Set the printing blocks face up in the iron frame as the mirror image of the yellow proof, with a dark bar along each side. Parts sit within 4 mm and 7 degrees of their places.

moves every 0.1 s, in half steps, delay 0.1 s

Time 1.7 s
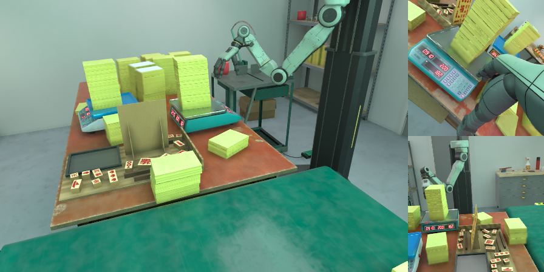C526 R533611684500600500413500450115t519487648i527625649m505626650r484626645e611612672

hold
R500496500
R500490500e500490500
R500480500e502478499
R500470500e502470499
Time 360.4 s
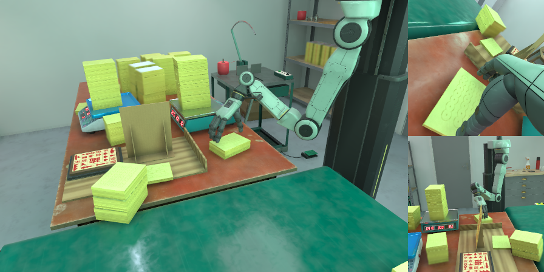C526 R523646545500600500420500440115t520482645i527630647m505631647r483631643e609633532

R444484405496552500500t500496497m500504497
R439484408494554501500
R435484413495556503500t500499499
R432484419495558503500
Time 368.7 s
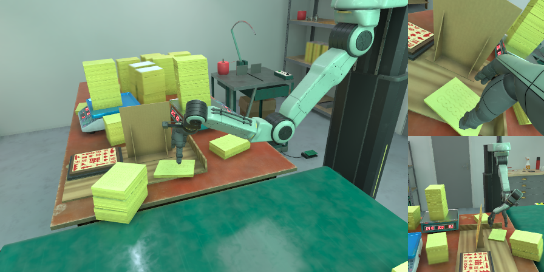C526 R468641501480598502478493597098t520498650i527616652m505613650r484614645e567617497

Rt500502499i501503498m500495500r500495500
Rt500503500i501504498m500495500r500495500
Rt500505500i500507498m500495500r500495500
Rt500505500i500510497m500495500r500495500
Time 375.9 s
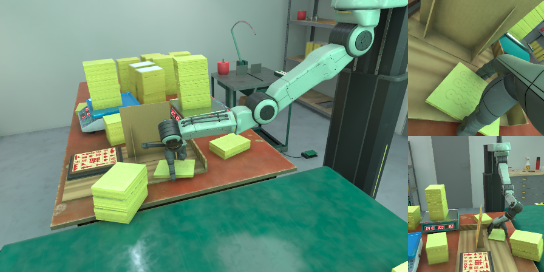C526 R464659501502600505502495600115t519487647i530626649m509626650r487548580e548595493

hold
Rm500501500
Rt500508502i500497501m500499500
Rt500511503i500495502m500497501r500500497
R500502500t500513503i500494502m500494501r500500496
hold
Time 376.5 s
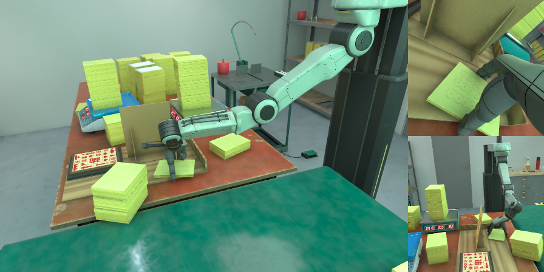C526 R464659501502600504502496600115t519490648i531625649m508624650r487548578e548595493

Rr500500497
Rr500500497
Ri500495502r500500497
Rr500501497
R500498500r500501497
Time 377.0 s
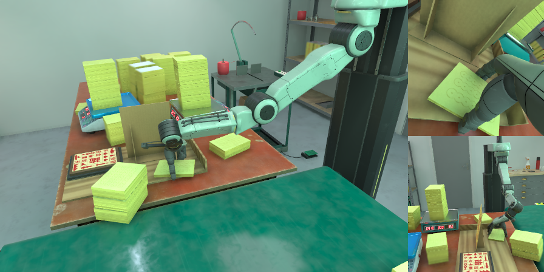C526 R464659501502600505502495600112t519493649i531624650m509623650r487548573e548595493

R500494500
R502484499500498500500r500501497
R501470497501496502500t501509501i499495501m499495500
R502452495504490503500
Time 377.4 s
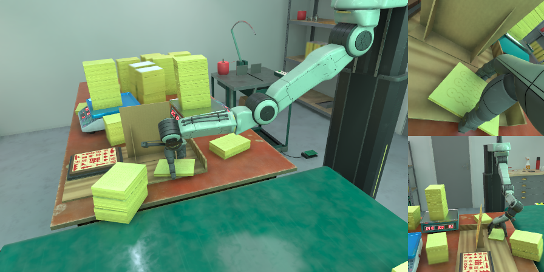C526 R464658501502600504502495600109t519494649i531623650m509622651r487550570e549596493

R505440493506482503500r499502499
R513444499505480504500
R523452508505480504500t500508501i500494502m500494500
R530460513505480504500
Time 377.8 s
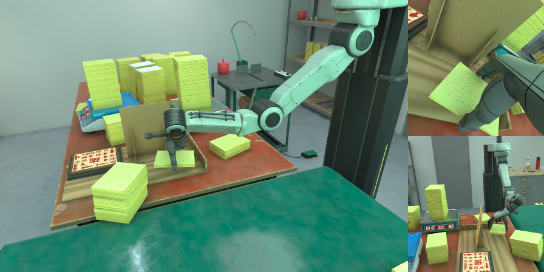C526 R465646500498600507490492599106t520496649i530622650m508621650r486552568e554603493

R540478521504480503500
R547492531503480501500
R552496535503480501500
R552494535503480501500
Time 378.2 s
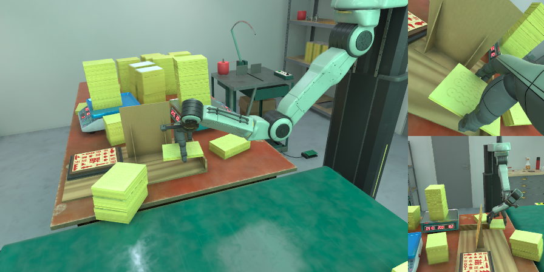C526 R474640505494599509475490596105t520496649i530621651m508619650r486552568e565616497

R557496541502480499500
R567500550500478500500t499509501
R573504553500476500500
R577502555502478499500
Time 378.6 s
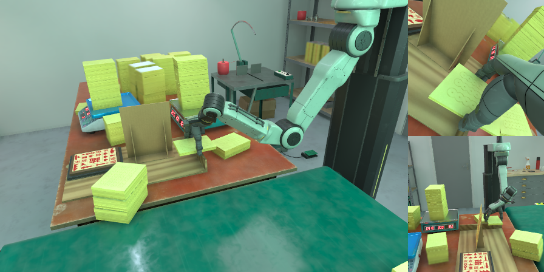C526 R487640514492599509459489591104t519496649i530620651m508619650r486552568e580628504

R587506566501478497500
R603512582499478494500
R604518588498484492500
R593524581498490492500
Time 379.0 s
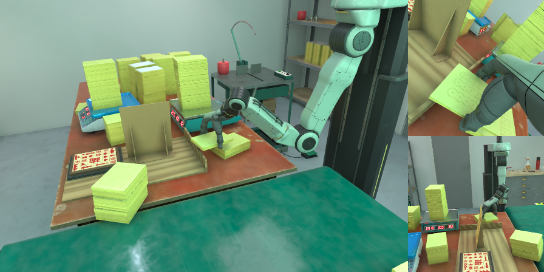C526 R507641529492599507443490582104t519497649i530620651m508619650r486552568e600638514

R572530563498498492500
R545534544498504492500
R524530526
R509522511503502496500
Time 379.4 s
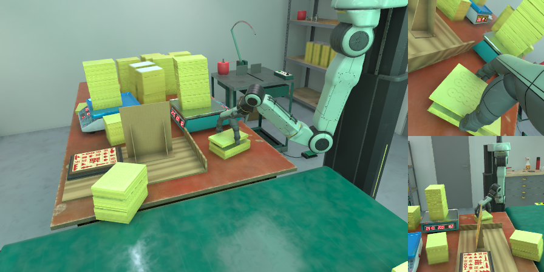C526 R523647544497600504440495580103t518497649i530620651m508619650r486552568e616642519

R501512502501502497500
hold
hold
Rt502508501m500495500
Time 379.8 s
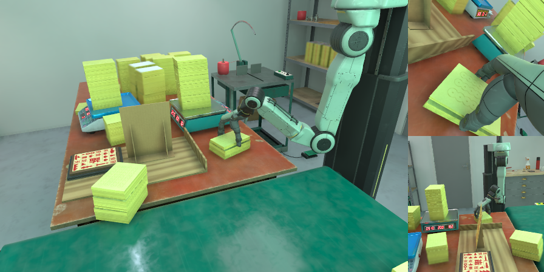C526 R525650545499600504441496581103t518497649i530620651m508619650r486552568e618642519

hold
Rt501504500i500498500m500498500
Rt499500500i500501500m500501500
Rt499500500
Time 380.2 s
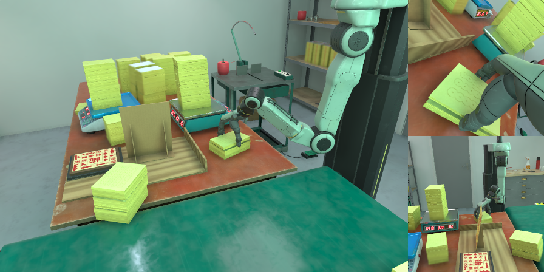C526 R525651545499600504441496581103t519497649i530620651m508618650r486552568e618642519

Rt499499500i500501500m500501500
Rm500501500
Rt500499501i500501500m500501500
Rt500496500m500505500r500500501
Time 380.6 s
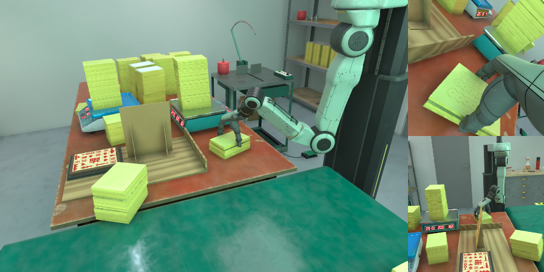C526 R525651545499600504441496581108t518495648i530622650m508620650r486552568e618642519

Rt501493498i500502499m500505500r500498505
Rt501493498i500503499r500499506
Rt501496499i501504499r500499506
Rt501499500r501499506
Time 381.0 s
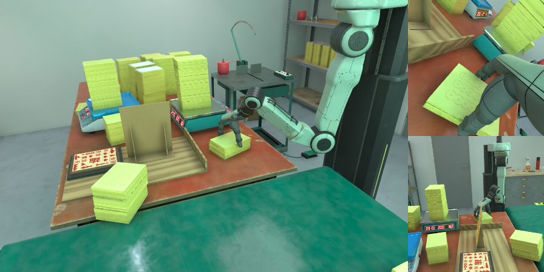C526 R524650545499600504441496581115t519488647i530622650m508625650r486550572e618642519

Rr501498505
Rr500498504
Rr500499502
hold
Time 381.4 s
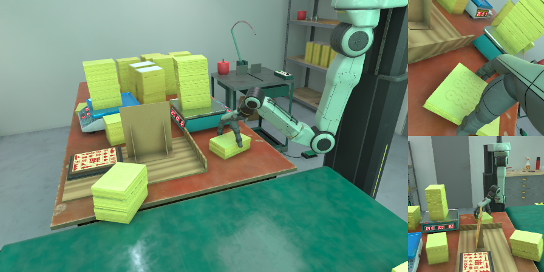C526 R525651545499600504441496581115t520486647i531626649m508626650r486548579e618642519

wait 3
R500496500
R500488500
R493474495499498503500
R482458485498496505500
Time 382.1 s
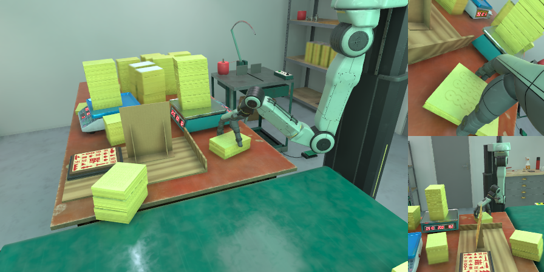C526 R525649545499600504441496581115t520486647i531626649m508626650r487548579e617642519

R459458463492490511500
R429472439486482517500
R412486425482476521500
R406492422480476522500
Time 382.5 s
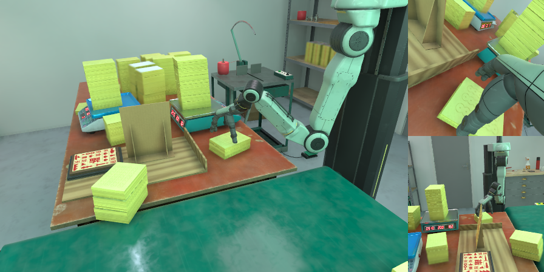C526 R515641537491600498435495576115t520486647i531626649m508626650r487548579e610641518

R404496423479476523500
R404500423476476523500
R402504424476474523500
R401506425476474523500
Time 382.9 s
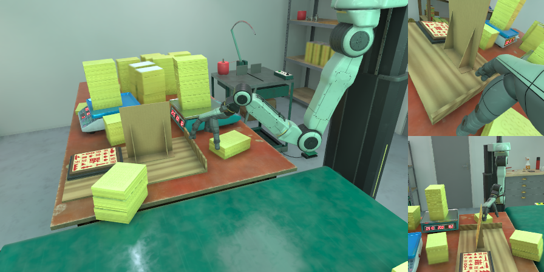C526 R493640519477595480423495563115t520486647i531626649m508626650r487548579e602639517

R401508425473476522500
R399510426472476520500
R401514429473476517500
R404516435472478516500
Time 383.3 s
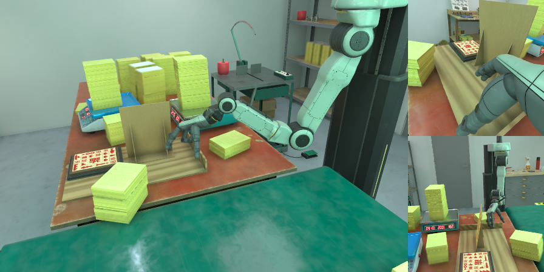C526 R470641501470586458413493548115t520486647i531626649m508626650r487548579e592635517

R411516440474480515500
R421514448476482514500
R428512453477482513500
R435512458481486511500
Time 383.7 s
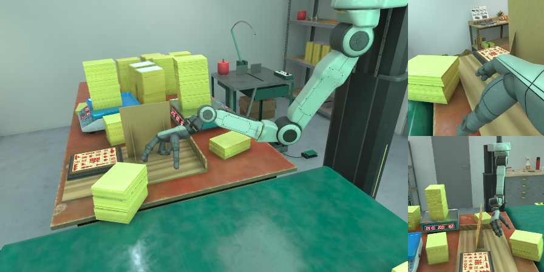C526 R450644486471573438406492534115t520486647i531626649m508626650r487548579e579629517

R445512467483490507500
R463508479489492504500
R484504493
hold
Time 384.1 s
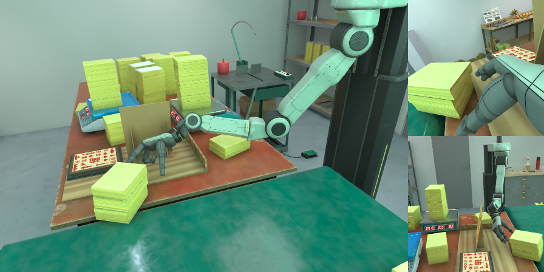C526 R438646478475563427404491525115t520486647i531626649m508626650r487548579e568621517

hold
hold
Rt500499500i499501500
Rt500492497i499510496m500506497r500500507
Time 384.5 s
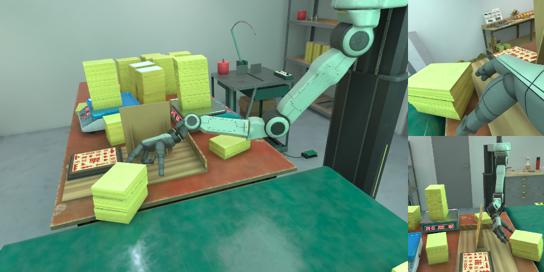C526 R438646478474563427404491526115t520486647i531626649m508626650r487548579e568621517

Rt500482490i498520488m499516490r498511531
Rt502475483i497524482m498525483r496553553
Rt503479483i497519482m497523482r497598536
Rt501488488i499511488m498513487r500587510
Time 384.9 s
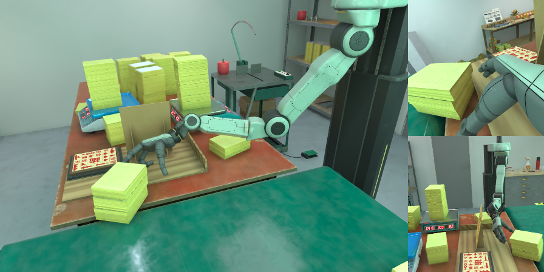C526 R438646478474563427404491526115t520468638i529644638m507642640r484562616e568621517

Rt496495494i500505494m499506493r501549490
Rt497498498r501518492
Rr500510495
R491502491498498501500t500504503i500496504m500496504r500500502
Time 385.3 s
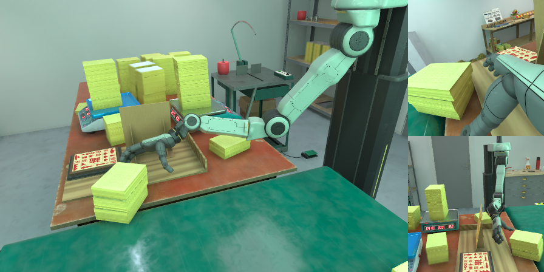C526 R438646478474563427404491526115t519456626i527655626m505656627r484650626e568621517

R471508477494494501500t500507507i500493507m500492507r500493507
R461514467494492501500t500511510i500490510m500490510r500489510
R462518464497494502500t500511508i500489509m500489509r500489509
R465518462497494502500t500511507i500494505m500493506r500495504
